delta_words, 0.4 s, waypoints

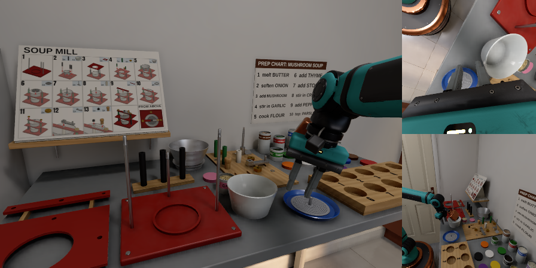R 233 251 455, -20 98 9, -89 -22 39, 30. Base. Camera 353, 0 26 97, 100 -1 0

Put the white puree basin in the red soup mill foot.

R left 30 up 7 away 16 cw 14 B500500500
